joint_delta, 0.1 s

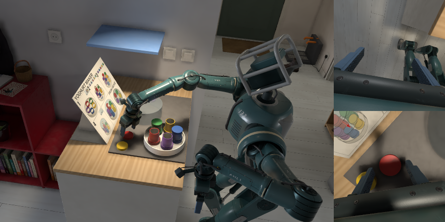R joints 96 -3 -116 39 -77 75 -108, 638 -44 53, 18 -10 -98, -51 -86 -1, 72. L joints 37 112 -25 129 112 -90 28, 273 396 177, 0 0 -100, 0 -100 0, 110. Torso joints 396. Base. Camera 369 1082 1065, 6 -80 -60, -99 -13 7

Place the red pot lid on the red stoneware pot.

R483499495500493485505500 L500500499500500500500500 B500500500
